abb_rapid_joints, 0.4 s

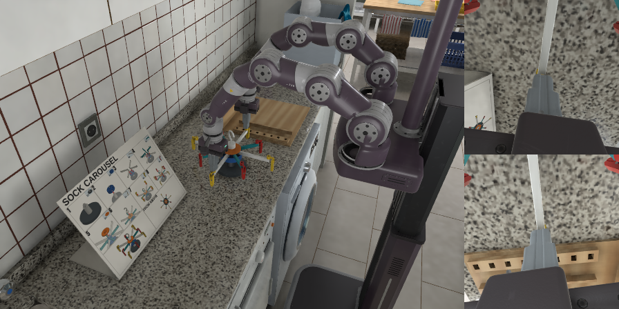R joints -3 51 27 65 1 37 -91, 538 -163 120, 0 1 -100, 100 5 0, 0. L joints -4 58 13 72 -1 36 -90, 547 152 120, 0 1 -100, -100 8 0, 0. Torso joints 919. Base. Camera 82 1124 971, 30 -75 -59, -93 -38 0
T_ROB_R: MoveAbsJ [-2.9,51.0,27.3,64.8,0.8,37.0,-90.9], vmax, fine, tool0;
T_ROB_R: g_MoveTo 0.0;
T_ROB_L: MoveAbsJ [-4.5,58.4,13.3,72.1,-0.6,35.9,-89.8], vmax, fine, tool0;
T_ROB_L: g_MoveTo 0.0;
Set_torso [919.1];
Set_base [0.0,0.0,0.0];

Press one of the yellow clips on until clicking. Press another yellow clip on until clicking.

T_ROB_R: MoveAbsJ [-2.9,54.0,26.9,62.7,0.8,36.7,-90.9], vmax, fine, tool0;
T_ROB_L: MoveAbsJ [-4.4,61.2,13.1,69.8,-0.6,35.8,-89.8], vmax, fine, tool0;
Set_base [0.1,0.0,0.0];
